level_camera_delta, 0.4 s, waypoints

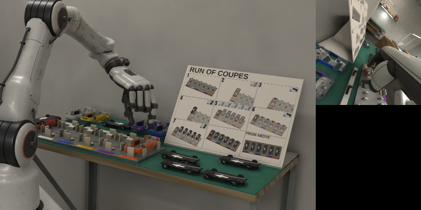R -39 421 1683, 12 98 -13, 80 -17 -58, 36, tips 21 27 176, 21 106 178, 9 62 105, -14 57 93, -30 55 84. Base. Camera 497, 1 21 98, 100 -5 0

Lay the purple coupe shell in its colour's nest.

R519502654532495500501t500499500i500501500m500500499r500500500l500500499
